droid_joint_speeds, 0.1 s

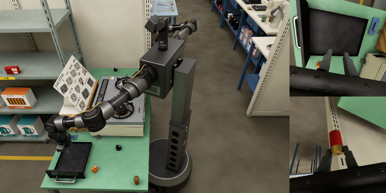R joints 83 97 -96 114 -51 -26 127, 422 -636 1080, 51 -24 -83, 46 89 3, 32. L joints 78 82 -92 70 -71 14 98, 394 685 1019, 13 -16 -98, 33 -92 20, 30. Torso joints 887. Base. Camera -434 1144 2120, 37 -66 -65, -89 -46 -4

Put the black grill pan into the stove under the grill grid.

[0.06, 0.01, 0.09, 0.01, -0.15, 0.04, 0.04, 1.00, 0.37, -0.30, -0.77, -0.92, 0.02, 0.09, -0.43, 0.73, -0.036, 0.000, 0.000, 0.00]
